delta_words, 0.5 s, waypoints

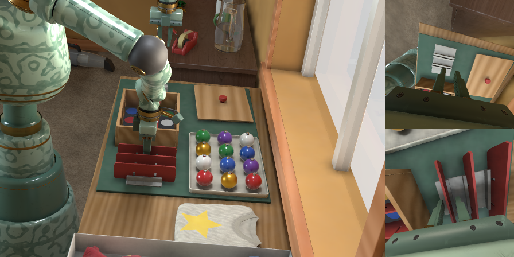R -48 964 1471, 0 100 0, 0 0 -100, 28. L -26 810 1948, 0 100 0, 100 0 0, 20. Base. Camera 1768, 5 51 86, 100 -9 0

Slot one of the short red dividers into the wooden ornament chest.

R right 0 tipaway 0 close 28 L right 0 B500500500
